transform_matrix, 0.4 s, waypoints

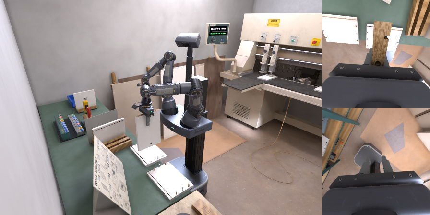R 151 -421 155, 0 0 -100, -71 -71 0, 34. L 514 220 294, 1 1 -100, 3 -100 -1, 18. Base. Camera 1054 1213 946, -50 -75 -43, -83 55 -1
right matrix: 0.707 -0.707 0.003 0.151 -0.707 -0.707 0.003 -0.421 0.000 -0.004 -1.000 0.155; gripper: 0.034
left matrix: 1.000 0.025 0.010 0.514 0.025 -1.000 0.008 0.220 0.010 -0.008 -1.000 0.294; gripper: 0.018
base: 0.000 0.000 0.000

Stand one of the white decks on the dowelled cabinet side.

right matrix: 0.707 -0.707 0.003 0.151 -0.707 -0.707 0.002 -0.420 0.001 -0.004 -1.000 0.154
left matrix: 1.000 0.026 0.008 0.514 0.026 -1.000 0.008 0.221 0.008 -0.008 -1.000 0.295; gripper: 0.000
base: -0.001 0.072 0.003
